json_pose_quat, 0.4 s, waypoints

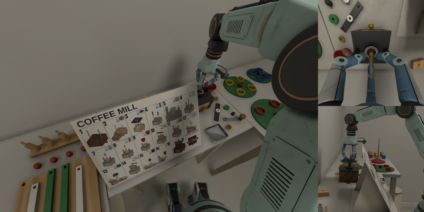R 500 -8 152, 0 0 -100, 13 99 0, 28, tips 0 -22 146, 19 11 147, -19 11 146. Camera 52 209 557, 61 0 -79, -1 -100 0
{"arm": {"position": [0.500, -0.008, 0.152], "rotation": [0.000, -0.064, -0.998, 0.000], "gripper": 0.028, "thumb": [0.000, -0.022, 0.146], "index": [0.019, 0.011, 0.147], "middle": [-0.019, 0.011, 0.146]}}

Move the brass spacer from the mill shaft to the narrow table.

{"arm": {"position": [0.499, -0.006, 0.146], "rotation": [0.000, -0.062, -0.998, -0.001], "gripper": 0.014, "thumb": [0.000, -0.015, 0.146], "index": [0.012, 0.007, 0.147], "middle": [-0.013, 0.008, 0.147]}}
